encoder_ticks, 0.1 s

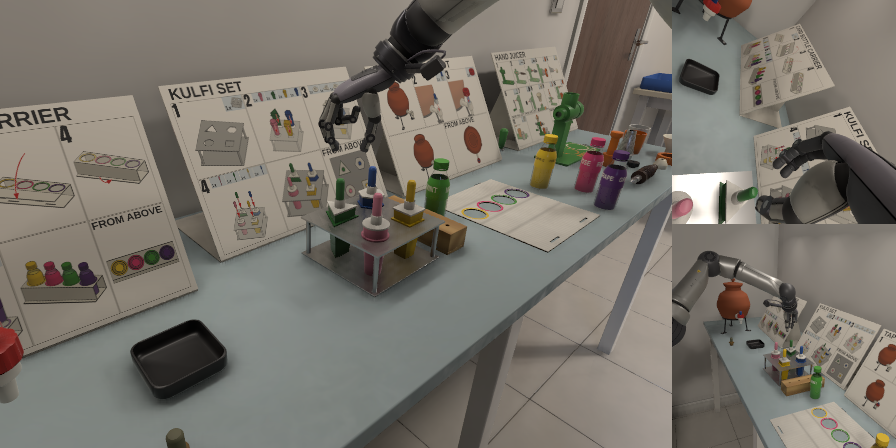R joints 134 -9 -53 92 -94 62 89, 542 -330 206, 3 1 -100, 97 24 3, 30, tips 13 18 105, 20 61 105, 6 61 105, -9 34 54. Torso joints 696. Base. Camera 382 286 399, 25 -85 -46, -96 -29 2
3574,1947,1449,3098,977,2757,3058,30,13,18,105,20,61,105,6,61,105,-9,34,54,696,0,0,2048

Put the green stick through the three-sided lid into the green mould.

3633,1890,1423,3155,931,2795,3088,30,12,18,105,20,61,105,6,61,105,-9,34,54,696,0,0,2048
